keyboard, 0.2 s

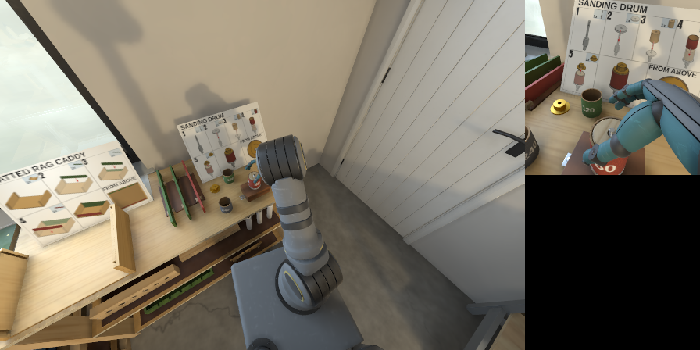R -47 598 504, -59 77 -23, -41 -4 91, 71, tips 13 -2 105, 20 81 105, 6 81 105. Base. Camera 726, 0 77 64, 100 0 0

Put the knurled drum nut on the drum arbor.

> a23 r5 w1 i4 q6 l3 x4 thumb 0 4 0 index 0 -2 0 middle -1 -3 0
